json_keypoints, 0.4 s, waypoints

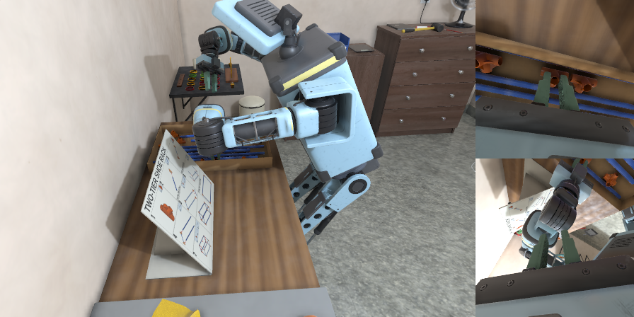R 404 -90 334, 0 71 -71, -71 -50 -50, 23. L 406 -26 45, 1 0 -100, 100 3 1, 15. Base. Camera 336 1083 770, -2 -83 -55, -100 4 -3
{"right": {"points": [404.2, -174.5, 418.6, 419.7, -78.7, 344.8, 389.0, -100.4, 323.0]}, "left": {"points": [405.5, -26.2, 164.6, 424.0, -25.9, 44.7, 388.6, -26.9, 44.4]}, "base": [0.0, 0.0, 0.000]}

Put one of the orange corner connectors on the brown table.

{"right": {"points": [404.4, -174.6, 418.6, 419.8, -78.7, 344.9, 389.2, -100.4, 323.1]}, "left": {"points": [407.3, -3.7, 221.1, 418.1, -20.4, 102.3, 398.5, -16.2, 101.7]}, "base": [0.0, 0.1, 0.000]}
